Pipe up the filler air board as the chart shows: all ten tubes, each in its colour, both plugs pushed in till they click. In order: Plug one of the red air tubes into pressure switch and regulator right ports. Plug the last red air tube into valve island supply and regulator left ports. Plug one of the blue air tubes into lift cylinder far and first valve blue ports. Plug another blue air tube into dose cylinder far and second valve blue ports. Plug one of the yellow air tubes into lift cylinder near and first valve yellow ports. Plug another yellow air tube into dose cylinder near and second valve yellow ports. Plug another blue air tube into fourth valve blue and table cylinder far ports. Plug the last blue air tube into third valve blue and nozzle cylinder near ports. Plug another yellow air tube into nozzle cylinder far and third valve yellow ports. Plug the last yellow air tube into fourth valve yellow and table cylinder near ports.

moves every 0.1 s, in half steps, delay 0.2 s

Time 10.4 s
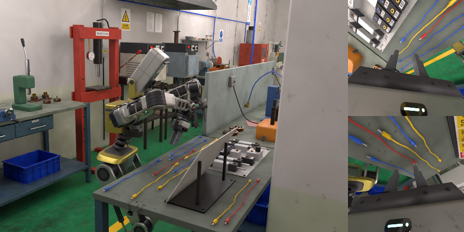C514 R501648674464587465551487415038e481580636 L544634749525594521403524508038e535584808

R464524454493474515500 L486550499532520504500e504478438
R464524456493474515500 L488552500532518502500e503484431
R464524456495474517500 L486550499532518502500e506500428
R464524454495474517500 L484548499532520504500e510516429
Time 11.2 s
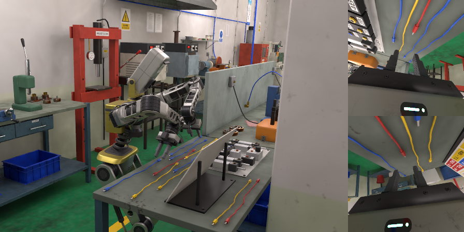C514 R484659653464573442583497445038e475587627 L538658748533575558411504545038e538584778

R492530490499496504500 L496534499508504502500
R498524498500498502500 L500526500
R500514500 L500516500
R500506502
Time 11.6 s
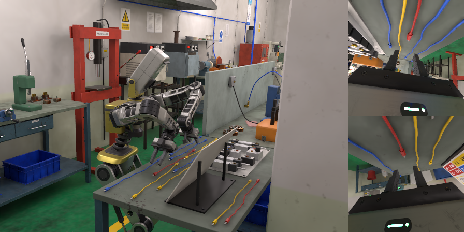C514 R482665650464571439586500450038e476591626 L537665748535571562413500549038e539589772

hold
hold
R502510500500500500482 L500510500500500500482
R502520500 L498520500
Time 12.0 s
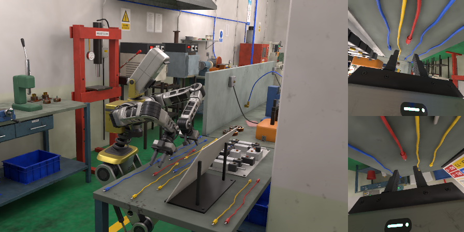C514 R482666650464571439586500450038e477591626 L537666748534571561413500549038e539589772

R502526500 L500526500
R502530500500498498500 L500530500500500498500
R502530500 L500530500
R500526500 L498526500
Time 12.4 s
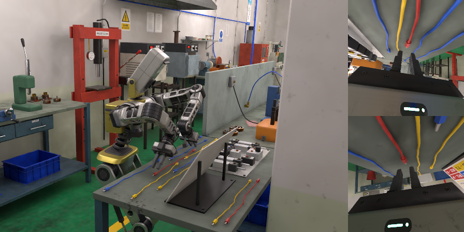C514 R482671650465571439587500450020e479595627 L537671748535571562413500549020e540593770

R500520500 L500520500
R500514500 L500514500
R502508500 L500508500
R500504500 L500504500
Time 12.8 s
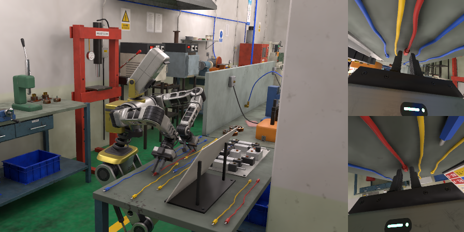C514 R482676650466571438587499451020e481598627 L537676748535570562413500549020e540596769

R500502500 L500502500
hold
R500502500502500500480 L500500500500500500480
hold
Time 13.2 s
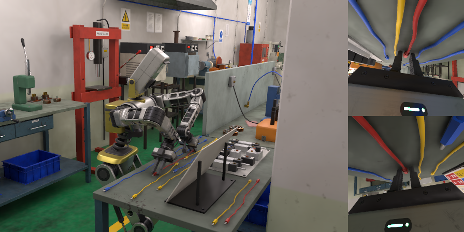C514 R482677650466571438587499451020e481598627 L537677748535570562413500549020e541597769

R500502500500500500500
hold
hold
hold
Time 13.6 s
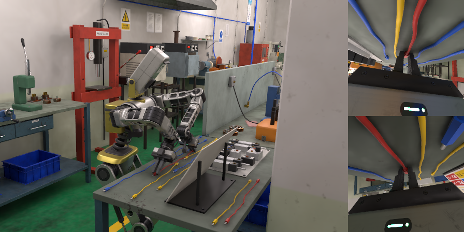C514 R482677650465571439587500451013e481598627 L536677748535570562413500549013e541597769

R502494500 L500494498e496488497
R502484500 L500484498
R507474505503502496500 L501474496496498499500
R516470511505504493500 L505468493490494498500
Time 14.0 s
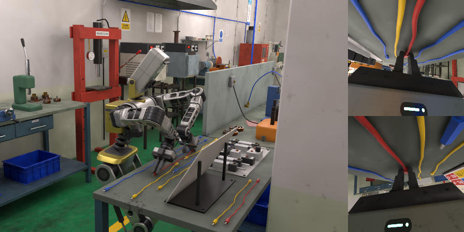C514 R482675650465571439587500451013e480597627 L537675748535570562413501549013e540595768

R528474516511506488500 L516474491482486497500
R537484517514510482500e485480495 L520484490475482493500
R541490520516510479500 L524488490471480490500
R543490521517510477500 L527488489471480492500
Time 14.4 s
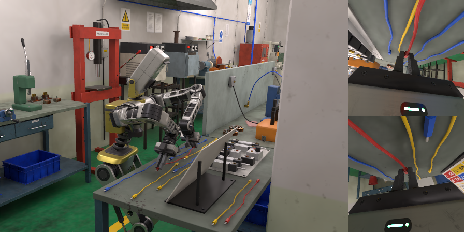C514 R488670653469578446584496446013e477593626 L539670746532577555409509540013e540590775

R543490521517510477500 L527490489471480492500
R545490521519510477500 L527490489471478492500
R546490523519510477500 L527488487471478492500
R548490524517512477500 L531488488471480492500
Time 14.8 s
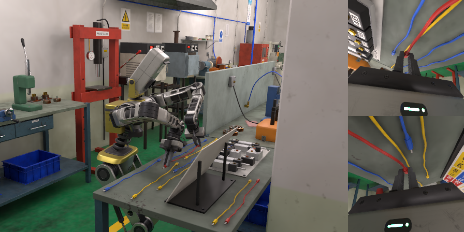C514 R499667659482590461578489438013e473591624 L546667743529587540405523519013e541589785

R556488525516512479500 L535486486471480492500
R562486526518510479500 L540484483471478492500
R566484527519510477500 L544482484471478490500
R570482528517510477500e507494507 L544480484471480490500e494496531
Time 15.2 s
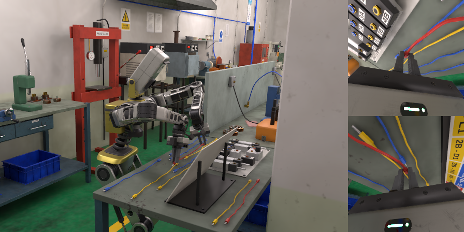C514 R510665664493596473571486431013e473592623 L553664741529592527405530500013e540589794

R574482530517510477500 L546480482471480492500e495496527
R576480531519510477500 L548482483471478492500
R577482531519510477500 L550480481471478492500
R581480532517510477500 L552480482471480492500
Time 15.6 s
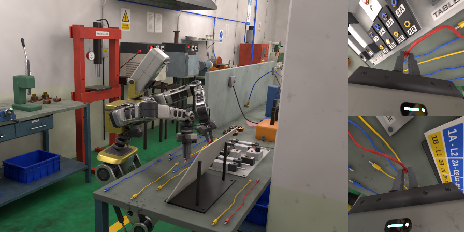C514 R528660671510599488561484422013e475591625 L565659736532594509409534474013e539589800

R583480532517510477500 L555478480471480492500
R585480533519510477500 L557478480471480490500
R588480531519512477500 L557478478471480490500
R590480532517512477500e528504526 L559480479471478492500e500506508
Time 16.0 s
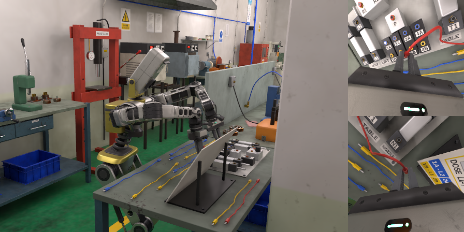C514 R547656678526597499552486416013e480593628 L577654732538592494417531454013e539591804

R591478534517510477500e529504528 L561478479469478492500e501506504
R593478534517510477500e531510530 L563478480469480490500e502508502
R596480533519510477500e534516533 L565480478471480490500
R597482533519510477500e536516537 L566482476471480492500
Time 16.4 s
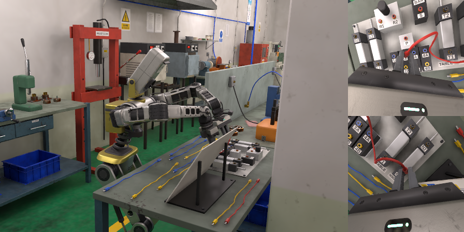C514 R565652685540591507543488411013e487595635 L589650728545588482427524436013e540593805

R599486533517510477500 L566484476471480492500
R601490536517510475500 L567488478471478490500
R601496534517512475500 L568496476471478490500
R598504531516510479500 L566504476471480492500
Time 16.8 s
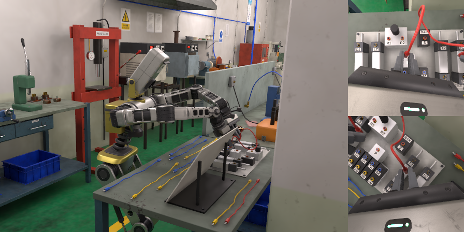C514 R590648693558580516534495406013e496600644 L606647722555578471441511420013e541596802

R583516526514508482500 L557516478477484493500
R563526520509506485500 L544526484485488495500
R537530511504504491500 L525530488491494496500
R513530505 L509530496
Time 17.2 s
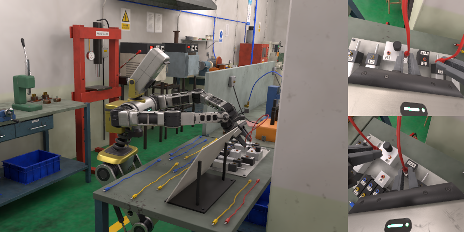C514 R605651698567572520528500404013e503609657 L616650718561571466451501413013e543603797

R502522502 L502520498e501504496
R500512500 L498512498
L498504500
R500502500
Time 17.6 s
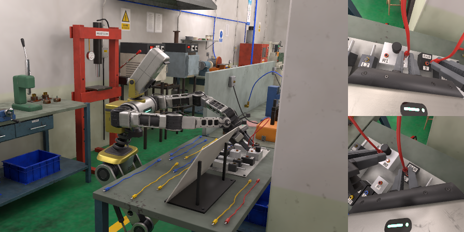C514 R607656699568570519527500404013e504612659 L618655718562570465451500413013e544605796

hold
hold
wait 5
R500502500 L501502504
R502506500 L500506508
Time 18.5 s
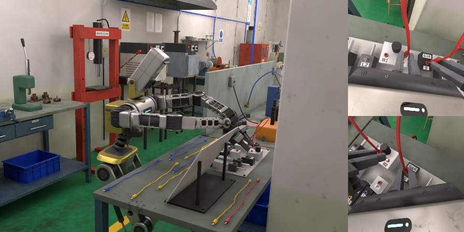C514 R607656699568571519527500404013e504612659 L618655718562570465451500413013e544605796

R502508500 L498508508
R500508502 L500508502
R498510500 L500510500
R500510500 L500510500
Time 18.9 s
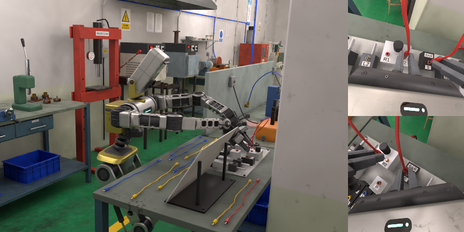C514 R607658699568571519527500404013e504613659 L618657719562570465451500413013e544605797

R500510500 L500510500
R500510500e502500500 L500512500
R500512500e500500500 L500512500
R500512500e502502502 L500512502
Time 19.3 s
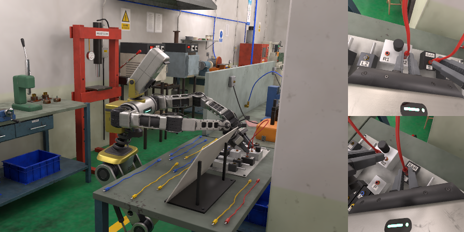C514 R607660699568570519527500404013e504613659 L618659719562570465451500413013e544606797

L500512502
hold
hold
hold
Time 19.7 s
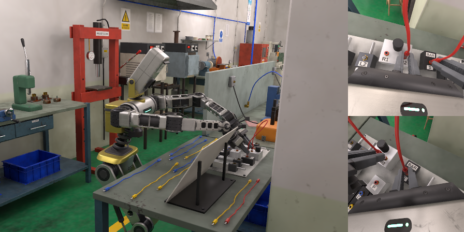C514 R607661699569570519527500404013e504613659 L618659719563569464451500413013e544607797

R500514500 L498512502
R500518500 L500518502
R502522500 L500524502
R502524500 L500522502
R502528500 L500526502
R502530500 L500530502
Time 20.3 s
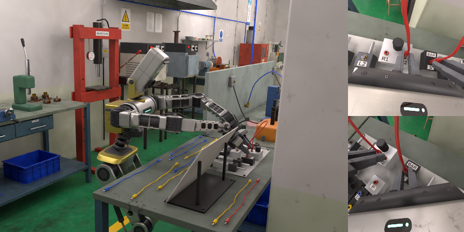C514 R607662699569569519527500404013e504614659 L618661719563569464451500413013e544608797

R502532500 L500532502
hold
hold
L500524502
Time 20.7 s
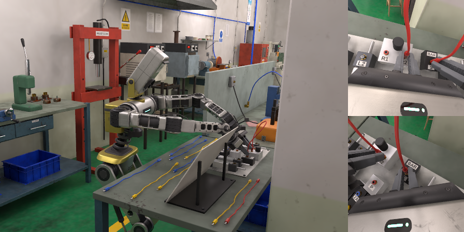C514 R607663699570569520527500404013e504615659 L618662719563569464451500413013e544609797

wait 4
R502512500 L500512502
R500502500499500504510 L500502502503500505510
R500500500499500504507 L498500502503500505507
hold
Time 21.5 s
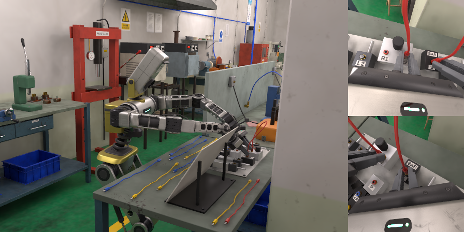C514 R607663699569570519527500404020e504615659 L618662719562570465451500413022e544609797

L500496500
R500498500 L500498500
R494494499 L495494503
R484484497 L486484508
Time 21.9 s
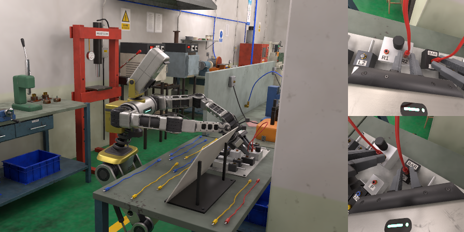C514 R607663699568571519527500404020e504615659 L618662719562571465451500413020e544608797

R471472490 L477470514e493474525
R460460488 L470456517
R448448484e468452443 L468440516500502500500
R438440482e464446442 L471428515500506500500
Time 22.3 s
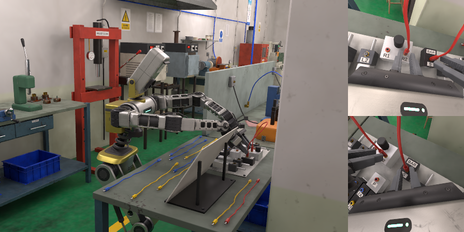C514 R602658698568571519527500404020e501610652 L614657721562570465451500413020e543604802

R432436481e456450441 L471422513500508500500
R428436480e454456444 L469420512500508500500
R427438478500502500500e449458447 L462424515500508500500
R425438477502502500518e446462451 L455430522502508500518
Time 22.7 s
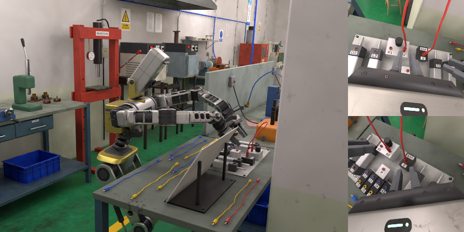C514 R589645693569570519527500404020e492598639 L607641724560570462447500415020e539596809

R423440477502502502500e444464454 L448434525502506502500
R421444475500502502500 L444440526500506502500
R421446475 L437448529500508500500
R419448474500502502500 L433454532500508500500
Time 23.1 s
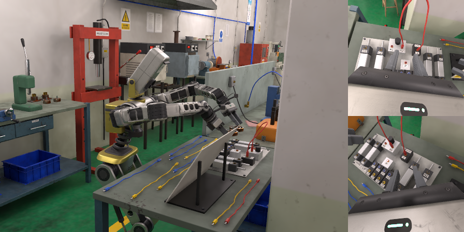C514 R572631688569570518525500403038e479591628 L597625729558571459443500418038e534591818

R418452472 L428460533500508500500
R416454472500502500500 L426464535502508500500
R416458472500504500500e426488470 L426466535502508502500e465496544
R414458471e424490473 L424470536500508502500e461498543
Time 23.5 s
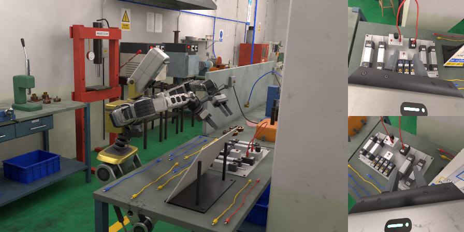C514 R551619681569570517524500403038e464587620 L579614737556570456437501422038e527590829

R414460471500502502500 L422472536500508500500
R414462469500504502500 L422474536500508500500
R412462469 L424474536502508502500
R412462471500502502500 L424472536502506502500
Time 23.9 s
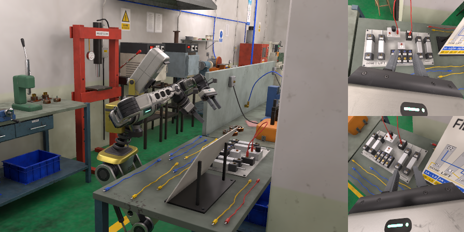C514 R532610675570570515521500402038e447587614 L562607745553570452432501426038e519591839

R414460469500504502500 L424470534500506502500
R416458470500504502500 L424468534500508502500
R418458472502504502500 L428464533500508500500
R423460475502504502500 L435464530500508500500e472500517
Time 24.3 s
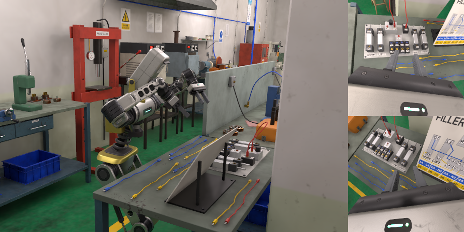C514 R513601668570570513518500402038e432592611 L545600753550571449428500430038e512593845

R443470481 L453474521
R465480489 L471484513502502502500
R485490495500500500500 L487492506502502502500
hold
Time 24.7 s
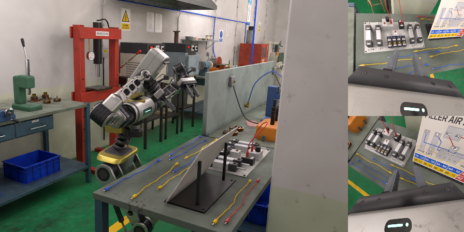C514 R501595664570571512516501401038e424595611 L534595758548570448426501433038e508593848

R500500500
hold
hold
B500500495
B500500487
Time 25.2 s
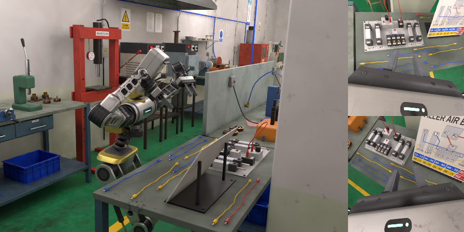C514 R500594664570571512516501401038e423595611 L533594758547571448425500433038e508593848

B500500477
R498500498 L500500498 B500500468
B500500460
B500500452
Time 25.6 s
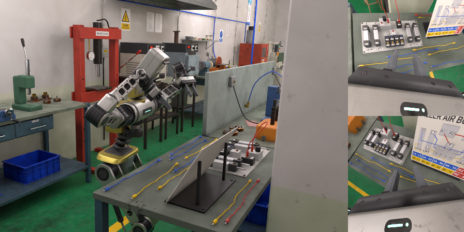C514 R495594660570571507510501400038e415595612 L535594752544571445421500438038e515593844

B500500445
B500500438
L500500498 B500500433
R498500500500502500500 B500500428
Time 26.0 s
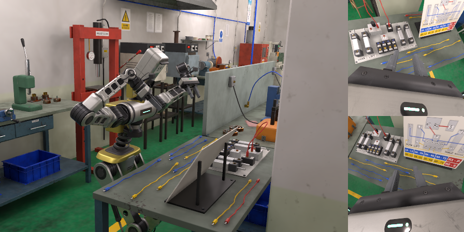C514 R481594652571571495493501400038e394595618 L536594736534571438412500452038e531593830

B500500424
B500500422
B500500421
B500500421
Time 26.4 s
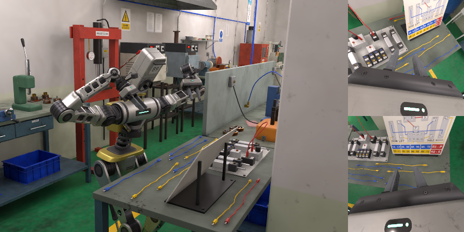C514 R462594645568571481472501404038e367595632 L533594717521571433404500471038e550593806

B500500421
B500500423
B500500426
B500500431
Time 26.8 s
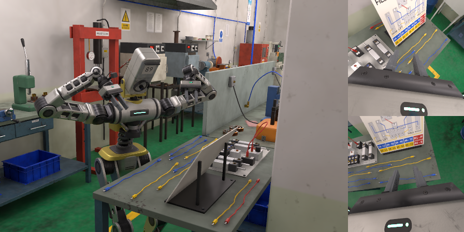C514 R436594643561571463447501415038e344595653 L524594692502571430400500498038e563593778

B500500436
B500500442
B500500448
L500500502 B500500456
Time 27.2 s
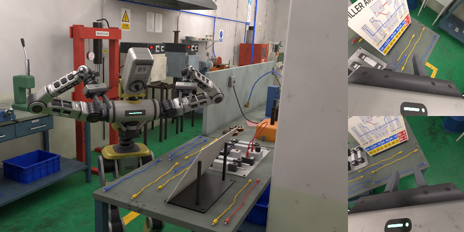C514 R419594645553571453433501426038e328595674 L514594678489571431401500516038e568593752

R502500498 B500500464
B500500473
L502500500 B500500483
R502500500500498502500 B500500492
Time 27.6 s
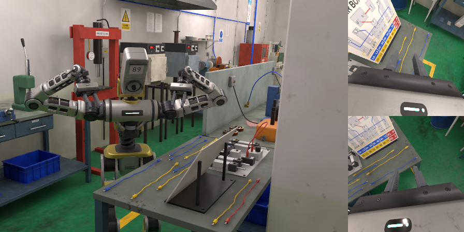C514 R407594648546571446424501435038e322595687 L505594669480571433404500528038e569593738

hold
R500500500500500500500
hold
hold
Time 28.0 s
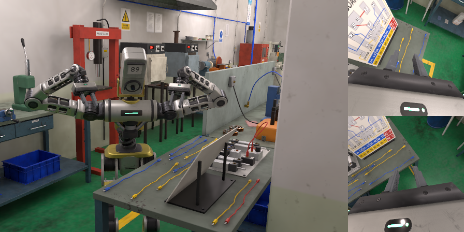C514 R406594649545571446423500436038e321595688 L504594668479571433405500531038e569593736

L513506498500500498500
L531512496503502496500
L556522493505502495500
L577530490507502493500
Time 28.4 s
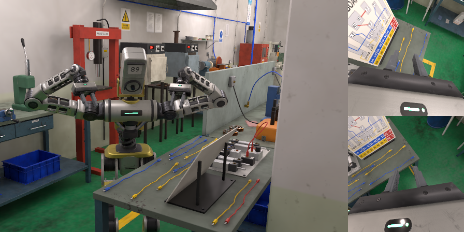C514 R405594649545571446423500436038e321595688 L509596667479572434405502531038e569595737

L589536491508504491500
L595536492508504491500
L596534496508504491500
L596534500508504491500
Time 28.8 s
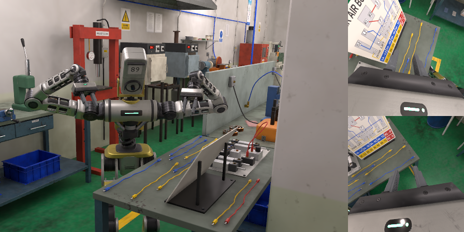C514 R405594649545571446423500436038e321595688 L529604665482577439406505534038e571606744

L597534502508502489500
L597534502510502490500
L596536500510504492500
L594538498508504491500
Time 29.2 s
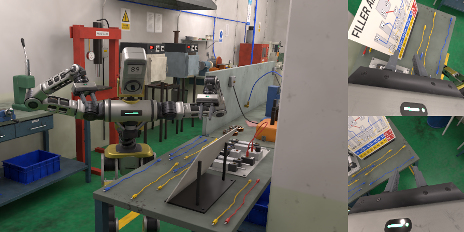C514 R405594649545571446423500436038e321595688 L550611666485582445408509538038e570612750

L593540495508504489500
L591542491508504489500
L587548484508502489500
L583552479508502489500
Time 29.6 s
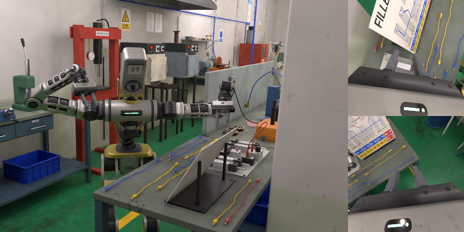C514 R405594649545571446423500436038e321595688 L568619665488586450410512541038e570614751

L579554472508504491500
L575558468508504491500
L569562458508504489500
L562564453506504489500
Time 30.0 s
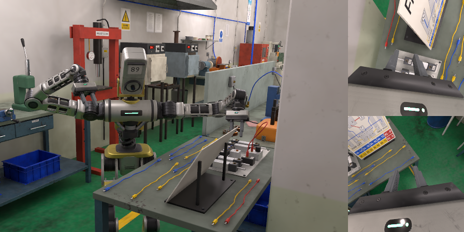C514 R405594649545571446423500436038e321595688 L588634659493590457412515545038e571612747

L557566448506504489500e500478447
L551566445508502489500e498476436
L546566440506502489500e496480426
L540566439506504491500
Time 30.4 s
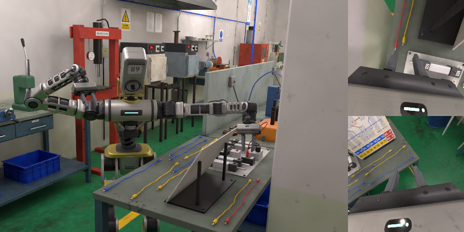C514 R405594649545571446423500436038e321595688 L601649648499593463415518549038e571607735

L531562445505504493500
L523556454503502493500
L512546470
L503534484500500498500
